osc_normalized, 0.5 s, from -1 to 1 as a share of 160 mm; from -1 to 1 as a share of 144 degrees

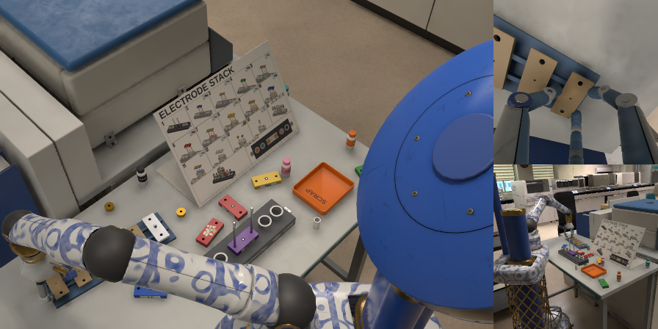R 594 -216 878, 0 0 -100, 85 52 0, 45, tips 0 -32 147, 24 15 146, -26 16 146. Base. Camera 173 466 2111, -5 -64 -77, -100 8 0

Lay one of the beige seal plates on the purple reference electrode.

[-0.360, -0.073, 0.270, -0.001, 0.001, -0.061, 0.58, 0.000, 0.000, 0.000, 0.000, 0.000, 0.000, 0.000, 0.000, 0.000, 0.000, 0.000, 0.000]
